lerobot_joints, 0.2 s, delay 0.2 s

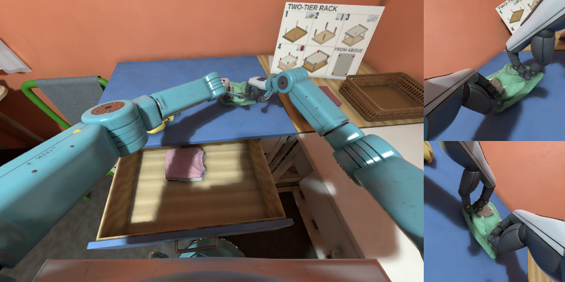R joints 65 22 -43 65 47 -50 -2, 721 -167 810, 19 9 -98, 88 43 20, 0, tips 13 52 119, 21 52 124, 4 59 125. L joints 84 -5 -85 44 34 -42 68, 720 -68 809, 20 -23 -95, -97 6 -22, 1, tips 16 -41 123, 21 -57 125, 4 -57 124. Torso joints 212. Base. Head 0 55. Camera 181 0 1255, 57 0 -82, 0 -100 0
{"right_j1.pos": 65.4, "right_j2.pos": 22.5, "right_j3.pos": -42.5, "right_j4.pos": 65.2, "right_j5.pos": 47.5, "right_j6.pos": -50.5, "right_j7.pos": -2.2, "right_grip.pos": 0, "right_thumb_x.pos": 13.1, "right_thumb_y.pos": 51.7, "right_thumb_z.pos": 119.4, "right_index_x.pos": 20.7, "right_index_y.pos": 52.0, "right_index_z.pos": 124.1, "right_middle_x.pos": 3.7, "right_middle_y.pos": 58.7, "right_middle_z.pos": 125.1, "left_j1.pos": 83.9, "left_j2.pos": -4.8, "left_j3.pos": -84.5, "left_j4.pos": 43.7, "left_j5.pos": 33.5, "left_j6.pos": -42.2, "left_j7.pos": 68.3, "left_grip.pos": 1, "left_thumb_x.pos": 16.2, "left_thumb_y.pos": -40.8, "left_thumb_z.pos": 123.2, "left_index_x.pos": 21.3, "left_index_y.pos": -56.6, "left_index_z.pos": 125.3, "left_middle_x.pos": 4.5, "left_middle_y.pos": -57.1, "left_middle_z.pos": 124.5, "t1.pos": 212.4, "forward.pos": 0.0, "left.pos": 0.0, "turn_left.pos": 0.0, "pan.pos": -0.1, "tilt.pos": 54.9}

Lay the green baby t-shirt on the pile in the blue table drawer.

{"right_j1.pos": 65.5, "right_j2.pos": 22.6, "right_j3.pos": -42.4, "right_j4.pos": 65.5, "right_j5.pos": 47.3, "right_j6.pos": -50.7, "right_j7.pos": -1.9, "right_grip.pos": 0, "right_thumb_x.pos": 17.8, "right_thumb_y.pos": 63.3, "right_thumb_z.pos": 113.3, "right_index_x.pos": 19.7, "right_index_y.pos": 39.8, "right_index_z.pos": 118.0, "right_middle_x.pos": 4.7, "right_middle_y.pos": 50.2, "right_middle_z.pos": 121.5, "left_j1.pos": 83.9, "left_j2.pos": -4.8, "left_j3.pos": -84.5, "left_j4.pos": 43.7, "left_j5.pos": 33.5, "left_j6.pos": -42.2, "left_j7.pos": 68.3, "left_grip.pos": 0, "left_thumb_x.pos": 16.9, "left_thumb_y.pos": -52.8, "left_thumb_z.pos": 118.7, "left_index_x.pos": 20.4, "left_index_y.pos": -46.4, "left_index_z.pos": 121.3, "left_middle_x.pos": 4.6, "left_middle_y.pos": -54.7, "left_middle_z.pos": 123.3, "t1.pos": 212.3, "forward.pos": 0.0, "left.pos": 0.1, "turn_left.pos": 0.0, "pan.pos": -0.1, "tilt.pos": 54.9}
